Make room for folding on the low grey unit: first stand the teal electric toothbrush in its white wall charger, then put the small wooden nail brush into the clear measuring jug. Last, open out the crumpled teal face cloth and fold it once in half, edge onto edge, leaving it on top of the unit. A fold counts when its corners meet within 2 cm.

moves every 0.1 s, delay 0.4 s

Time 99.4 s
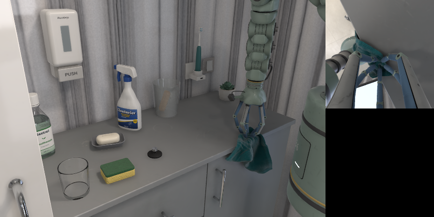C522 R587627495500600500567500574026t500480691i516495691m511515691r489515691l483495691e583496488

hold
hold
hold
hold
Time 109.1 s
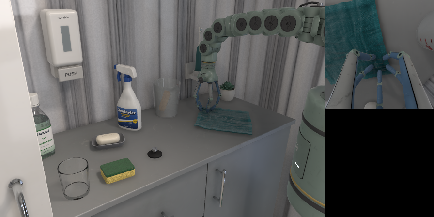C522 R553620554500600500487500599077t500453694i541487694m525535694r474535694l459487694e582518515

R518450464490490502500
R517449464490489503500
R517450464490489503500
R517452465490490502500
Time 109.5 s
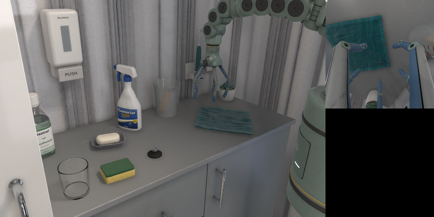C522 R557600546497600496480503598127t500430692i566478692m541557692r459556691l434478692e586498509

R514458468491491502500
R510467476493492501500
R507479483494495500500
R502490493496497500500
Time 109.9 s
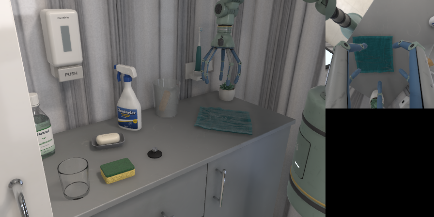C522 R564579531495599484466514593128t500430692i566478692m541557692r459557691l433478692e591478501

hold
hold
hold
R504508496501500500500t500505500i499500500m499499500r501499500l501500500
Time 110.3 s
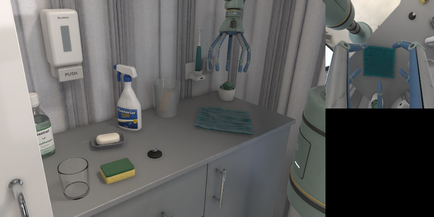C522 R568567521495597476457519588128t500430692i566478692m541557692r459557691l433478692e593471497

R508518491503500500500t500511500i494502500m496495500r504494500l506502500
R513528485504500499500t500514500i489504500m493490500r507490500l511504500
R516535483506500498500t500508499i489504500m493490500r507490500l511504500
R518539482507500498500i489504500m493490500r507490500l511504500
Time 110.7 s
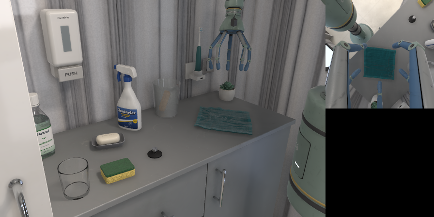C522 R568567521495597475457521588128t500430692i566478692m541557692r459557691l433478692e592471497

R520541480507500498500t500501500i489504500m493490500r507490500l511504500e488510477
R520541480507500498500t500503500i489504500m493490500r507490500l511504500
R520540481508500498500t500507500i489504500m493490500r507490500l511504500
R518541480507500498500t500512500i489504500m493490500r507490500l511504500
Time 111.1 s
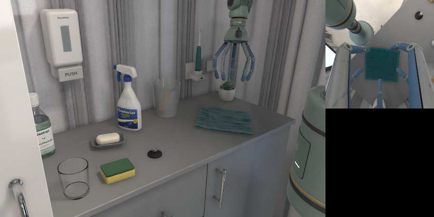C522 R574580515496598481457515589102t500444691i555482691m534547691r466547691l444482692e589472489

R519542480507500498500t500512500i488504500m493490500r507490500l512504500
R517542481506500498500t500512500i488504500m493490500r507490500l512504500
R515541483506500498500t500512500i488504500m493490500r507490500l512504500
R510536489t500512500i495502500m497496500r503496500l505502500
